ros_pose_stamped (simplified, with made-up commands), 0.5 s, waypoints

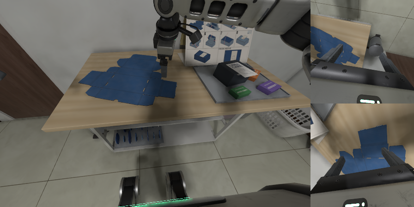R 523 -96 135, 33 -11 -94, -89 30 -35, 110. L 361 384 209, 20 -17 -97, 9 98 -15, 110. Base. Head -6 49. Camera 118 -8 350, 66 -6 -75, -10 -100 0
right_pose: {position: {x: 0.5229, y: -0.0962, z: 0.1348}, orientation: {x: -0.573, y: 0.801, z: -0.142, w: 0.103}}
right_gripper: {position: 0.1100}
left_pose: {position: {x: 0.3607, y: 0.3843, z: 0.2087}, orientation: {x: 0.037, y: 0.991, z: -0.081, w: 0.103}}
left_gripper: {position: 0.1100}
base: {forward: 0.0000, left: 0.0000, turn_left: 0.000}
head: {pan: -0.099, tilt: 0.852}

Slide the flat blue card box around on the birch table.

left_pose: {position: {x: 0.4093, y: 0.4377, z: 0.1613}, orientation: {x: 0.151, y: 0.957, z: -0.133, w: 0.211}}
